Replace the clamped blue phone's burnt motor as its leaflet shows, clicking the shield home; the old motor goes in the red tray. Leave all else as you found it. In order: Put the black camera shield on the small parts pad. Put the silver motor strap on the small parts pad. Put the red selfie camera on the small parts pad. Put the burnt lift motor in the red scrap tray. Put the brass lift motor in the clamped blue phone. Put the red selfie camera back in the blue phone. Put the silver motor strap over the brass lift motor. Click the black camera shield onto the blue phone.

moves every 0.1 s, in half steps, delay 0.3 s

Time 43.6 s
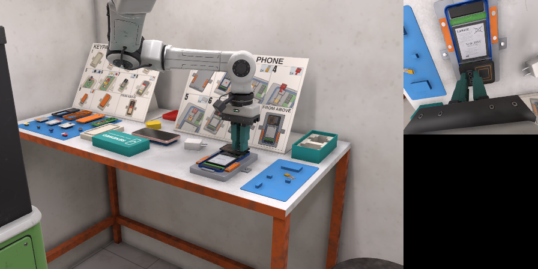C519 R526599514500600500418500557015e446531534

R576496461e586518503
R577500462e589514500
R579506463e587516493
R579510463e585518488
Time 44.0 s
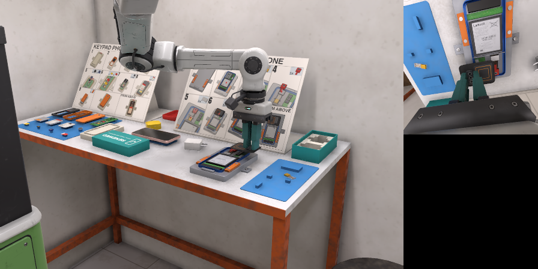C519 R536597509500600500418500557015e457534535

R577516464501500498500e581518482
R569524468e573516480
R549526475
R529522485
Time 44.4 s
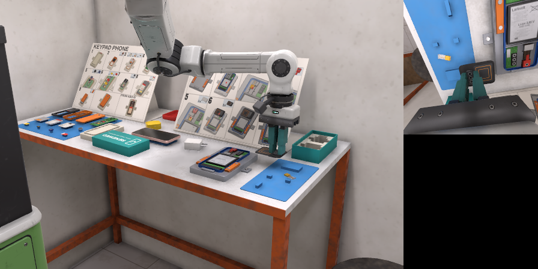C519 R552599501499600500418500557015e476537534

R512516496
R504512499
R500506500
R498504499
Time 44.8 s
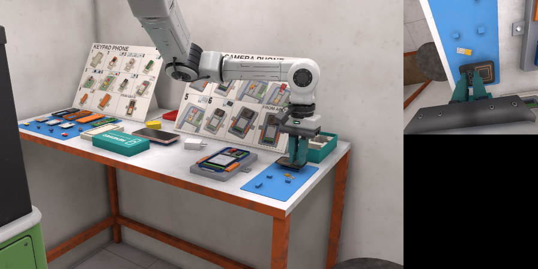C519 R563604496500600500418500557015e488540530

hold
hold
R500500500502500501510
R500500500502500501509
